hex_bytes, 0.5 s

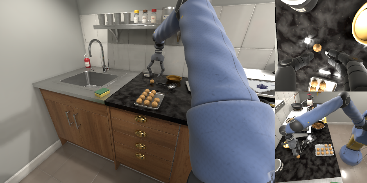R 152 330 1015, -9 99 -5, 97 7 -24, 45, tips 0 -34 177, 15 33 178, -15 33 178. Base. Head -43 26. Camera 421, 0 44 90, 100 0 0

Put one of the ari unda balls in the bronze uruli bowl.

81E6E388880B85D3FFB44800800800800800800800800800800800800800800
